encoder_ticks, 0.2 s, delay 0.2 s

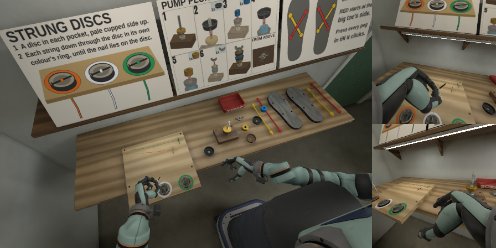R joints 14 7 -59 100 7 -50 99, 319 160 63, -5 76 -65, 100 7 0, 39, tips 13 4 105, 12 75 105, 5 37 62. L joints -47 80 13 115 -34 5 165, 335 440 173, 38 -67 -64, -87 -50 0, 0, tips 15 -33 90, 16 -43 92, 5 -37 56. Torso joints 322. Base. Camera 142 363 802, 53 -12 -84, -30 -95 -4
2212,2123,1379,3183,2123,1479,3172,39,13,4,105,12,75,105,5,37,62,1517,2961,2197,3356,1664,2109,3925,0,15,-33,90,16,-43,92,5,-37,56,322,0,0,2048

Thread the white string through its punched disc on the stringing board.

2213,2123,1379,3183,2123,1479,3172,39,13,4,105,13,75,105,5,36,62,1610,2913,2089,3307,1696,2117,3829,0,15,-35,89,16,-40,90,5,-37,57,322,0,0,2048
